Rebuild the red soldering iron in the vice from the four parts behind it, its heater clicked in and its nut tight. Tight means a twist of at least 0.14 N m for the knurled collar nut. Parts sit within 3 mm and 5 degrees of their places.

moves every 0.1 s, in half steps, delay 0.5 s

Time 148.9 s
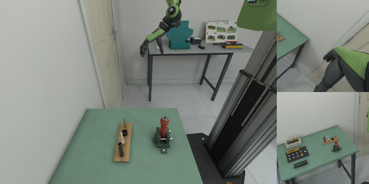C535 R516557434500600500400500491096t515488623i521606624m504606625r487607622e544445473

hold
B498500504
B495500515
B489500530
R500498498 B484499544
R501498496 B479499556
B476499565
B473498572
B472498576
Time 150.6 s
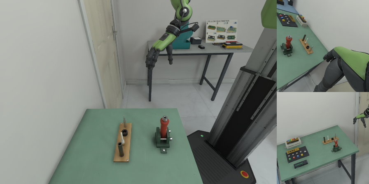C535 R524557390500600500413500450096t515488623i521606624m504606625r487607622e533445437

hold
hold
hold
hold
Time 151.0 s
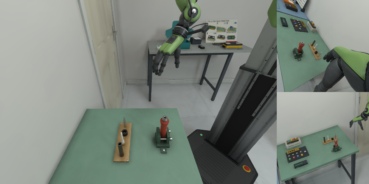C535 R529557381500600500419500442096t515488623i521606624m504606625r487607622e533445428

R501502498
R500512500e500512500
R500528500e500530503
R500544500e500542497
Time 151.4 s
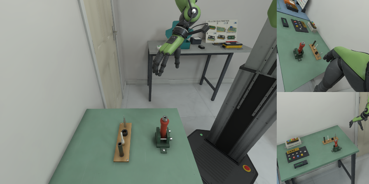C535 R529557381500600500419500442096t515488623i521606624m504606625r487607622e533445430

R500552500e497546490
R501550498e498546493
R501540498e502544504
R501524498e502528507
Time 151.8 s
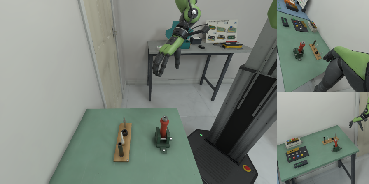C535 R529559381500600500419500442096t515488623i521606624m504606625r487607622e533448430

hold
hold
hold
hold
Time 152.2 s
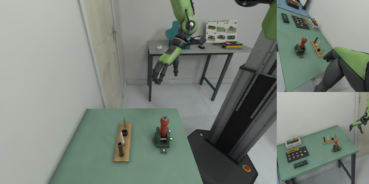C535 R529570381500600500419500442096t515488623i521606624m504606625r487607622e533458429

hold
Rm500499500
Ri498500500m500485500r500492501
Ri496500500m500453485r500462496
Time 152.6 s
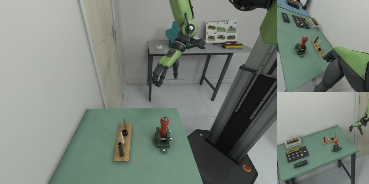C535 R529571381500600500419500442096t515488623i521606624m504606625r487607622e533459429

Ri495500500m501445465r502437471
R500500500m502459453r502448450
Ri498500500m502483465r503474455
Rr501496474
hold
Rr500501495
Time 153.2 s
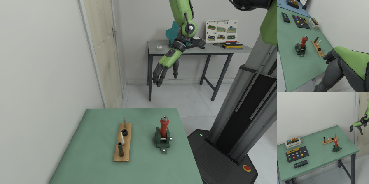C535 R529571381500600500419500442085t515488623i518605624m504571618r487580621e533459429

R499500502498502499500t500503501i500497501m500500499
R495498503496504499500t500509503i500491503m500500497r500500497
R487496510490508497500t500504501i500496501m500500499r500499500
R482494516482510496500t500512503i500489503r500500499
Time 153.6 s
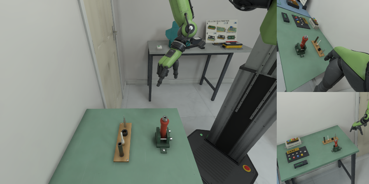C535 R529571381500600500419500442071t515488623i515605624m506543575r490540569e533459429

R480494520478514495500t500501500i500499500m500500501r500500501
R478494518477516497500t500507501i500493501
R479494514476514499500t500515501i500485501m500500497r500501498
R480494510474514500500t500498499i500505498m500500501r500500501
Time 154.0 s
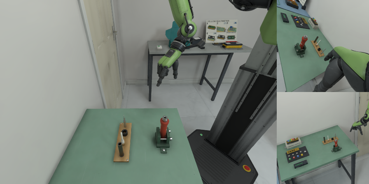C535 R528570381501600498418499443063t515493625i515600626m506543573r490540565e534461435

R478494508473514502500t500501498i500505497r500500501
R478494508473514505500t500499498
R478494505473514505500t500506499
R477496500474514507500t499502499i499495499
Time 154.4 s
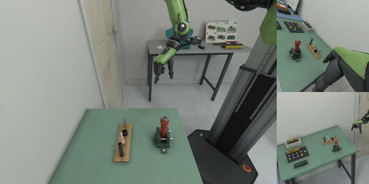C535 R524569385503598482412494453051t515500626i516589628m506543574r490540566e541471458

R477496497475514509500t499503500i499490500
R474496495477516510500t500504500i500496500
R469496494477516510500t500511500i500496500
R467498490477518513500i500496500
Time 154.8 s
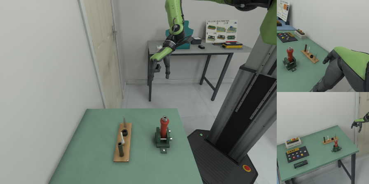C535 R519568385499593463408484464047t515505625i516590626m506543574r490540566e553489475

R464500487480520512500t500510500i500488500
R460500483483520512500t501503499i501494499m500500499r500500499
R455504480487522510500t502514497i502484497m500500497r500500497
R449508475491524508500t500502500i500495500m500501500r500499500
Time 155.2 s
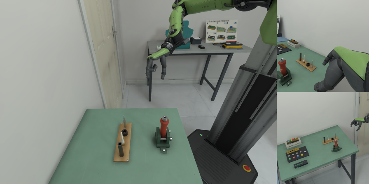C535 R513566384489585448406474477039t515509625i515583626m506543575r490540566e566511481

R444514468493524505500t499506501m500500501r500500501
R437520460497524500500t499499501i499500501
R433526450502522494500t500503500i500497500
R429534439507520488500t500505499i500494499
